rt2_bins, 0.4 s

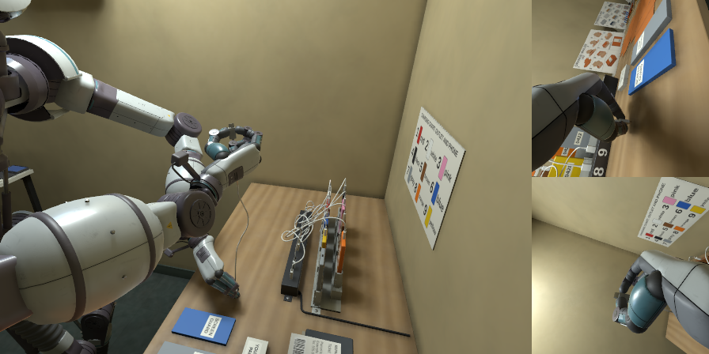R 601 -106 506, -14 94 30, 99 15 -1, 2, tips 24 42 133, 27 74 136, 9 55 80. L 595 -134 30, 63 -7 -77, -21 94 -26, 0, tips 21 -46 153, 25 -69 155, 9 -54 90. Base. Camera 613 -796 718, 9 90 -44, 100 -9 2

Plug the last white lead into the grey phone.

0 129 126 131 128 128 121 255 128 128 128 128 128 128 128 128 128 128 127 134 126 128 133 255 128 124 127 128 132 127 128 128 125 128 128 128
